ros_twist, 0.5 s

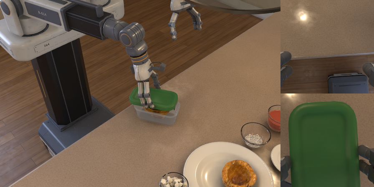R 678 -30 91, 31 8 -95, 49 -87 9, 91, tips 0 -59 145, 12 50 147, -12 50 146. L 573 249 194, 33 -4 -94, -11 -99 0, 102, tips 0 60 145, 12 -59 147, -12 -59 147. Camera 1299 -592 873, -57 46 -67, 66 75 -4

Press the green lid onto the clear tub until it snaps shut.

right_twist: {linear: {x: 0.030, y: -0.005, z: -0.013}, angular: {x: 0.02, y: -0.01, z: 0.00}}
right_gripper: {position: 0.077}
right_thumb: {thumb_x: 0.000, thumb_y: 0.000, thumb_z: 0.000}
right_index: {index_x: 0.000, index_y: 0.000, index_z: 0.000}
right_middle: {middle_x: 0.000, middle_y: 0.000, middle_z: 0.000}
left_twist: {linear: {x: 0.000, y: 0.000, z: 0.000}, angular: {x: 0.00, y: 0.00, z: 0.00}}
left_gripper: {position: 0.103}
left_thumb: {thumb_x: 0.000, thumb_y: 0.000, thumb_z: 0.000}
left_index: {index_x: 0.000, index_y: 0.000, index_z: 0.000}
left_middle: {middle_x: 0.000, middle_y: 0.000, middle_z: 0.000}
